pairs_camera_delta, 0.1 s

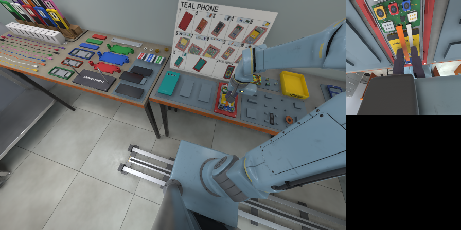R 268 -92 555, 0 46 89, 95 27 -14, 15. Base. Camera 1310, 0 -46 -89

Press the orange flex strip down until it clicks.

position x=+6 y=+3 z=+0 rotation rx=+0.0 ry=+0.0 rz=+0.1 | base forward=+0 left=+0 turn_left=+0.0
